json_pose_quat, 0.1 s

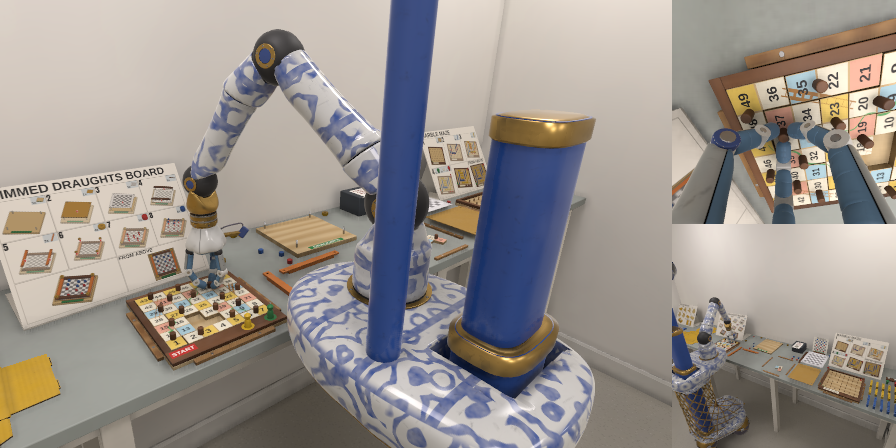R 474 165 32, -1 -1 -100, -72 70 0, 13, tips 0 -15 145, 12 6 145, -13 7 145. Base. Camera -388 562 542, 68 -64 -36, -67 -74 3
{"arm": {"position": [0.474, 0.165, 0.032], "rotation": [0.006, 0.390, -0.921, 0.000], "gripper": 0.013, "thumb": [0.000, -0.015, 0.145], "index": [0.012, 0.006, 0.145], "middle": [-0.013, 0.007, 0.145]}, "base": [0.000, 0.000, 0.000]}

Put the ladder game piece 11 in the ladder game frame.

{"arm": {"position": [0.474, 0.165, 0.037], "gripper": 0.019, "thumb": [0.000, -0.020, 0.146], "index": [0.017, 0.009, 0.146], "middle": [-0.017, 0.010, 0.146]}}
